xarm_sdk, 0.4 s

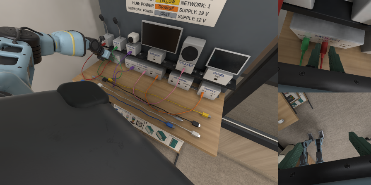R 433 -276 307, 0 0 -100, 0 -100 0, 110. L 539 703 41, 58 14 -81, 24 -97 1, 21. Base. Head 44 50. Camera 173 54 515, 46 45 -77, 70 -71 0
right.set_servo_cartesian([432.7, -276.1, 306.6, -180.0, 0.0, 0.0])
right.set_gripper_position(850)
left.set_servo_cartesian([539.2, 703.2, 41.0, 179.5, -36.3, 14.1])
left.set_gripper_position(160)
base.move(0.0, 0.0, 0.0)
head.move(44.4, 50.0)

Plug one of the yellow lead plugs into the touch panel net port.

right.set_servo_cartesian([433.0, -275.9, 306.5, -180.0, 0.0, 0.0])
left.set_servo_cartesian([522.8, 703.6, 53.3, 179.9, -36.8, 13.9])
base.move(0.2, 0.2, 0.0)
head.move(44.3, 50.0)
